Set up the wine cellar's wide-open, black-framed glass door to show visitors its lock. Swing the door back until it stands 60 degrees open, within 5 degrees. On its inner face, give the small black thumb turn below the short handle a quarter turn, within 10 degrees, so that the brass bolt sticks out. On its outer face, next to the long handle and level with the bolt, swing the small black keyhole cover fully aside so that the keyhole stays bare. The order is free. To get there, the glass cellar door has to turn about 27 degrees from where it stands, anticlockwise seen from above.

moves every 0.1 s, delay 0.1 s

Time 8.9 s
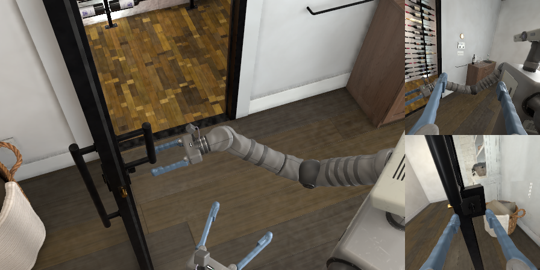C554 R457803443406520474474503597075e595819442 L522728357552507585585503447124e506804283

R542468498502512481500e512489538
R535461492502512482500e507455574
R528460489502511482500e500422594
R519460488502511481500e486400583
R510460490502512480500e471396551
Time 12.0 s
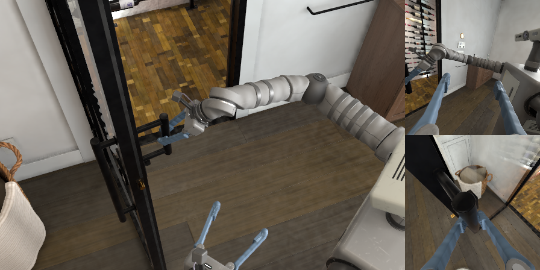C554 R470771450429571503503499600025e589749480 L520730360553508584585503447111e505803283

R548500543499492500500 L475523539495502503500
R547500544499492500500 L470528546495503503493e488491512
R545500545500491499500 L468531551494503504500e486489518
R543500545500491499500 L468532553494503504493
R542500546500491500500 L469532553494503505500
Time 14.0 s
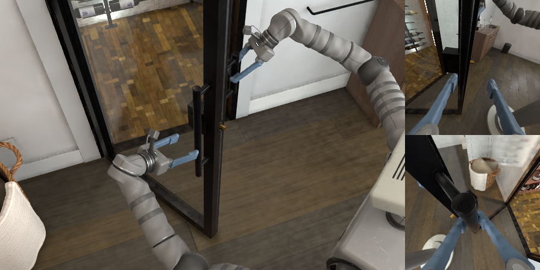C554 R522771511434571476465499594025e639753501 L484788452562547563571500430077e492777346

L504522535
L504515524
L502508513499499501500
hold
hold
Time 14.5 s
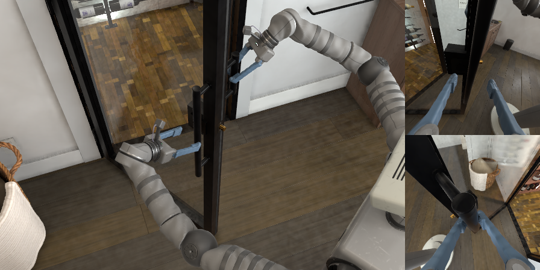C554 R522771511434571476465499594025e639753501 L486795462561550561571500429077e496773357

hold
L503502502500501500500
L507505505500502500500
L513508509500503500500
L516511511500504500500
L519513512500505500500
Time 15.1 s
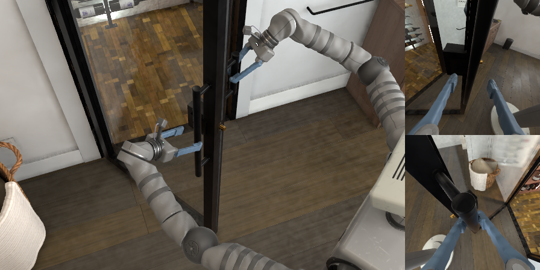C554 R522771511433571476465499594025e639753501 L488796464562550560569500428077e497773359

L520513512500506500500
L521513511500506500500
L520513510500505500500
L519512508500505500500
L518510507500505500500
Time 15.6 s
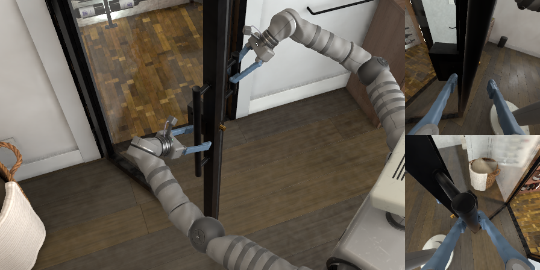C554 R521771511433571476465499594025e639753501 L497803469568550554563500422077e503773367

L515507505
L512504505
L507505504
L503506504
L499509505500498500500
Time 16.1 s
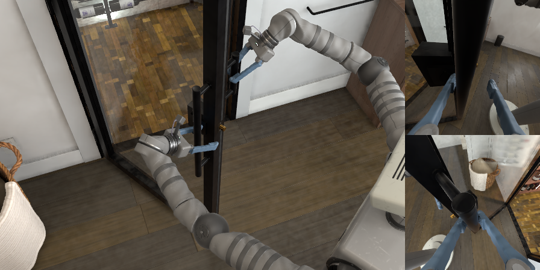C554 R522771511433571476465499594025e639753501 L502805471570550552560500420077e505774369

L497510505500497500500
L496511507500495500500
R500500497 L495509508500494500500
L493509510500492501500
L493505512500492500500
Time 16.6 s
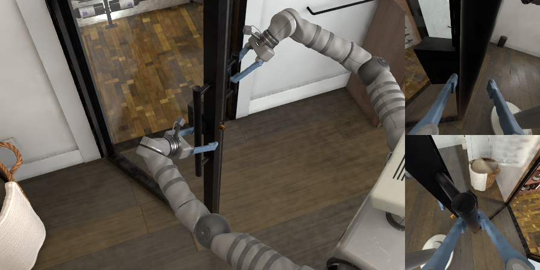C554 R522771512433571476465499594025e639753501 L501809474567550555564500423077e505776369

L492502512500491500500
L492498512500491500500e503507500
L492495512500492500500
L493492511500492500500
L494490510500493500500
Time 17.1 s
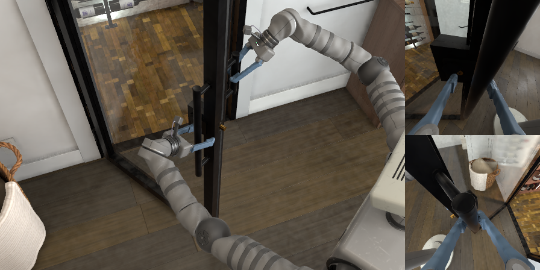C554 R522771512433571476465499594025e639753501 L497810479558550564574500433077e506780368

L495487508500494500500
L496486506501496500500
L497484505
L499485503501499500500
L500486501
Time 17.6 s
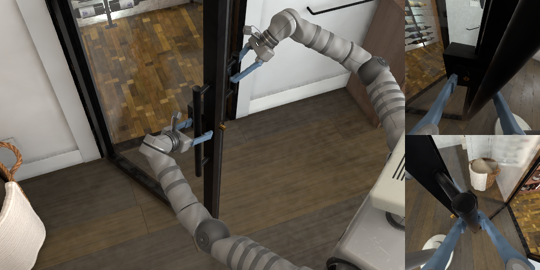C554 R522771512433571476465499594025e639753501 L495805482554550568579500438077e505779367

L502488499
L503490498500502500500
L503492498
L502494498
L502495499501502500500
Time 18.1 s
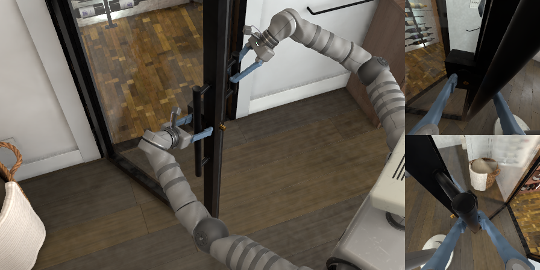C554 R522771511433571476465499594025e639753501 L495801482554550568579499438077e504777367

hold
hold
hold
R500500497500499500540 L502498498501500501500
R500500497500499500540 L500498496501500501514
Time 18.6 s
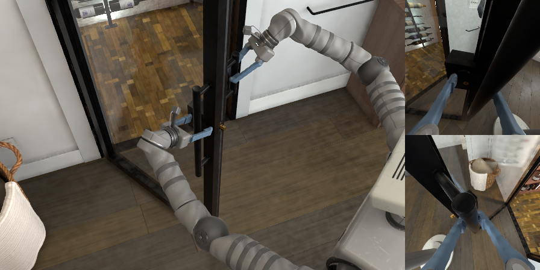C554 R522771511433571476465499594025e639753501 L495800481554550567578499437078e504777368

R500500498500499500540 L495497490501499500500
R502499498500499500540 L491495482501499500527
R506498501500500500540 L486491473500497500500
R512496504500500500521 L482488467500497500515
R522492508 L481482461500497500500
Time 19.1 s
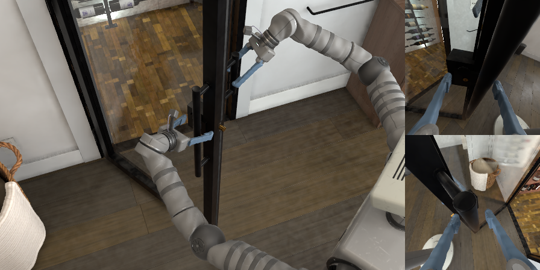C554 R522771511434571476465499594065e640753501 L492798476553550569579500439105e501780361

R531489512500500500540 L481480459500497500505
R538486515500500500531 L482480459500497500500e486506464
R541485516499500499519 L483480462e489504469
R542484516 L487484470500498500500e492501476
R539485516 L490489479
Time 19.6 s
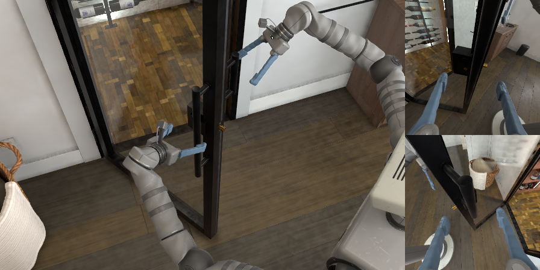C554 R537765517434571475465500594124e653750501 L483789458549550572583501444124e493783343

R532488512500499500500
R522492509 L498498496
R512495504 L499500499
hold
hold
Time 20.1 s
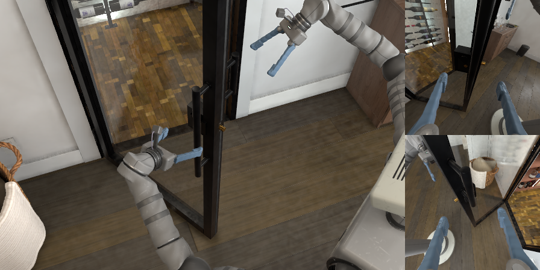C554 R548761521434571475464500593124e659749501 L482787454548550572583500444124e492783341

hold
hold
hold
hold
hold
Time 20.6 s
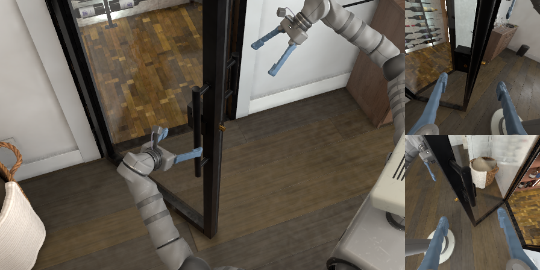C554 R549761521434571475464500593124e659749501 L482787454548550572583500444124e492783341

hold
hold
hold
hold
hold
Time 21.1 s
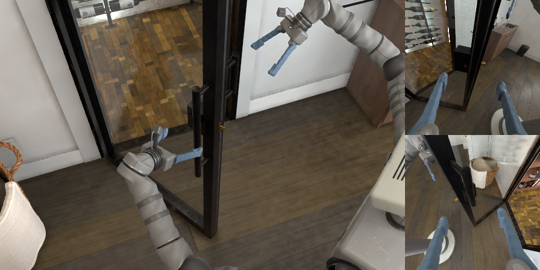C554 R549761521434571475464500593124e659749501 L482787454548550572583500444124e492783341

done
